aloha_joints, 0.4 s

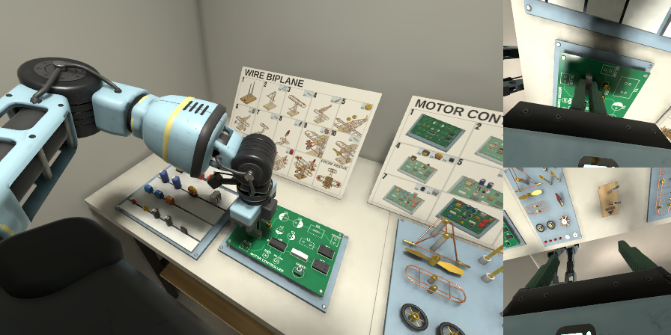R joints 11 128 28 104 128 -91 28, 413 -384 324, 0 0 -100, 0 -100 0, 110. L joints 123 44 -114 116 -92 72 -19, 438 199 30, 0 0 -100, 100 1 0, 9. Torso joints 430. Base. Head 31 41. Camera 173 44 489, 64 39 -66, 52 -85 0
[2.151, 0.770, -1.982, 2.025, -1.600, 1.251, -0.327, 0.08, 0.197, 2.231, 0.483, 1.813, 2.239, -1.582, 0.484, 1.00, 0.430, 0.000, 0.000, 0.000, 0.548, 0.720]

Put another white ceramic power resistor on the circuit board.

[2.142, 0.768, -1.985, 2.021, -1.610, 1.245, -0.325, 0.22, 0.196, 2.231, 0.483, 1.812, 2.239, -1.582, 0.484, 1.00, 0.430, 0.000, 0.000, 0.000, 0.547, 0.720]
